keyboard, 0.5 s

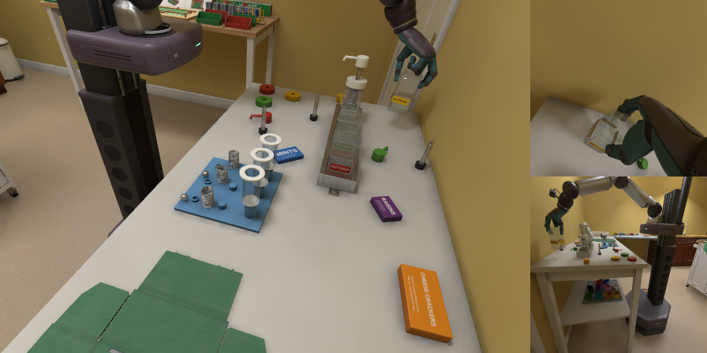R 435 276 816, -1 100 -1, 83 0 -56, 51, tips 15 15 125, 25 81 125, 6 81 125, -10 40 58, -21 40 53. Base. Camera 1289, 4 63 78, 100 -7 0

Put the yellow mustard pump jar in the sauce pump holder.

> a54 r103 s25 k1 q6 j3 x15 ring 0 1 -1 little -1 2 -2
